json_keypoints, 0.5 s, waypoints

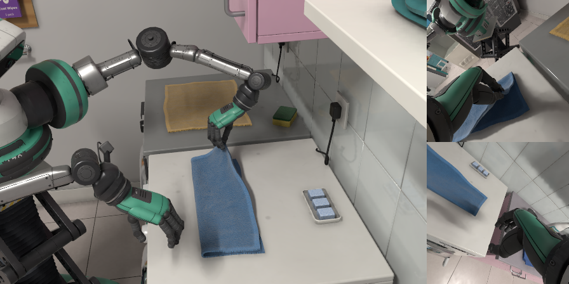R 605 37 145, 1 0 -100, 74 67 1, 44, tips 15 17 124, 21 76 125, 4 76 126, -13 77 122, -28 79 109. L 442 466 96, -3 -3 -100, 69 72 -4, 0, tips 15 -41 125, 22 -51 126, 6 -52 126, -13 -47 122, -28 -49 109. Camera 1142 -403 786, -55 65 -53, 78 62 -5
{"right": {"points": [604.0, 36.7, 265.5, 581.0, 15.1, 145.3, 628.8, 58.3, 145.7], "thumb": [15.2, 16.8, 124.1], "index": [20.9, 76.3, 125.1], "middle": [4.2, 76.3, 125.6], "ring": [-12.6, 77.0, 121.7], "little": [-27.6, 78.6, 109.2]}, "left": {"points": [445.2, 469.3, 215.6, 448.8, 473.2, 95.3, 435.0, 458.7, 96.1], "thumb": [14.5, -40.6, 125.5], "index": [21.9, -51.2, 125.9], "middle": [6.4, -51.5, 125.9], "ring": [-12.6, -46.7, 121.5], "little": [-27.8, -49.1, 109.5]}}

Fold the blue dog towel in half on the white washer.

{"right": {"points": [603.5, 36.3, 265.7, 580.6, 14.8, 145.5, 628.4, 58.0, 145.9], "thumb": [15.2, 16.2, 124.2], "index": [21.4, 76.1, 125.5], "little": [-27.5, 78.7, 109.1]}, "left": {"points": [451.4, 485.0, 176.6, 454.2, 488.3, 56.3, 440.2, 473.8, 57.3], "thumb": [20.4, -84.1, 100.8], "index": [18.3, -26.4, 114.0], "middle": [5.1, -39.3, 119.1], "ring": [-12.5, -47.4, 121.2], "little": [-27.7, -50.0, 109.5]}}
